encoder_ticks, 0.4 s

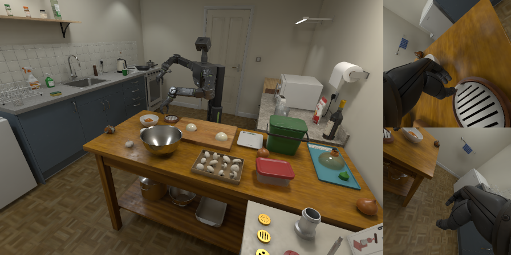R joints 116 61 -116 125 74 -50 41, 477 -170 193, 0 0 -100, 87 50 0, 26, tips 13 13 105, 12 65 105, 5 36 62, -9 34 55, -18 32 50. L joints 51 70 -61 111 47 -66 36, 511 349 72, -6 21 -98, -99 9 8, 17, tips 13 -24 104, 17 -54 105, 4 -54 106, -10 -54 102, -23 -55 92. Torso joints 790. Base. Camera 729 1823 693, -27 -85 -46, -96 28 3
3366,2746,730,3474,2895,1480,2517,26,13,13,105,12,65,105,5,36,62,-9,34,55,-18,32,50,2629,2847,1349,3315,2583,1301,2459,17,13,-24,104,17,-54,105,4,-54,106,-10,-54,102,-23,-55,92,790,0,0,2048

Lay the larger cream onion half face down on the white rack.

3367,2746,730,3475,2894,1479,2518,25,13,12,104,12,65,105,6,36,63,-9,34,55,-18,33,50,2613,2968,1371,3363,2655,1352,2443,57,13,-2,104,17,-77,105,4,-76,106,-10,-73,102,-23,-76,91,790,0,0,2048
